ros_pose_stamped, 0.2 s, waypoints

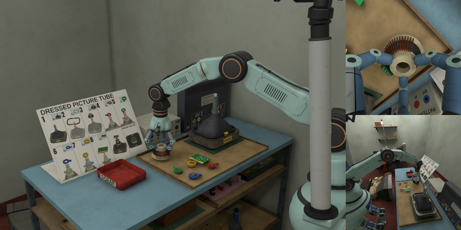R 608 162 59, -1 0 -100, 99 14 -1, 38, tips 0 -28 133, 23 14 132, -23 13 132. Base. Camera -415 1086 722, 67 -65 -35, -70 -72 0
pose: {position: {x: 0.6075, y: 0.1619, z: 0.0593}, orientation: {x: -0.656, y: -0.755, z: 0.002, w: 0.002}}
gripper: {position: 0.0378}
thumb: {thumb_x: 0.0000, thumb_y: -0.0276, thumb_z: 0.1326}
index: {index_x: 0.0227, index_y: 0.0141, index_z: 0.1317}
middle: {middle_x: -0.0229, middle_y: 0.0131, middle_z: 0.1319}
base: {forward: 0.0000, left: 0.0000, turn_left: 0.000}

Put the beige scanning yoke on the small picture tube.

pose: {position: {x: 0.6075, y: 0.1619, z: 0.0693}, orientation: {x: -0.656, y: -0.755, z: 0.001, w: 0.003}}
gripper: {position: 0.0240}
thumb: {thumb_x: 0.0000, thumb_y: -0.0126, thumb_z: 0.1245}
index: {index_x: 0.0056, index_y: 0.0022, index_z: 0.1207}
middle: {middle_x: -0.0050, middle_y: 0.0021, middle_z: 0.1200}
base: {forward: 0.0001, left: -0.0004, turn_left: 0.000}
